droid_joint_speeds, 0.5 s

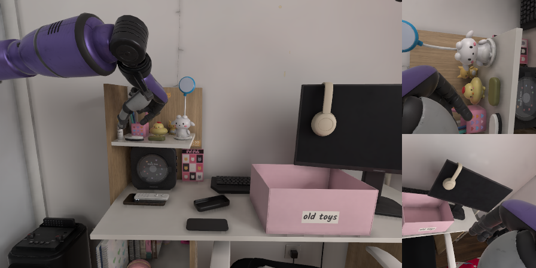R joints 129 20 -78 106 -90 102 -95, 607 -22 1309, 0 0 -100, 100 0 0, 168, tips 26 -19 216, 37 182 218, 7 183 219, -22 184 213, -49 181 180. L joints 101 70 -86 123 41 -109 38, 672 682 1067, -15 68 -72, -97 -23 -2, 45, tips 26 -31 218, 26 -128 220, 11 -76 130, -17 -70 116, -37 -68 105. Torso joints 384. Camera 325 -32 1164, 69 70 -18, 72 -70 1

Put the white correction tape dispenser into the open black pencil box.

[0.00, 0.00, 0.00, 0.00, 0.00, 0.00, 0.00, 0.00, 0.000, 0.000, 0.000, 0.000, 0.000, 0.000, 0.000, 0.000, 0.000, 0.000, 0.000, 0.000, 0.000, 0.000, 0.000, 0.00, -0.01, 0.00, -0.04, 0.00, 0.01, -0.02, 0.82, 0.000, -0.012, 0.000, 0.001, 0.003, 0.000, 0.000, 0.000, -0.002, 0.000, 0.000, -0.002, 0.000, 0.000, 0.000, 0.000]
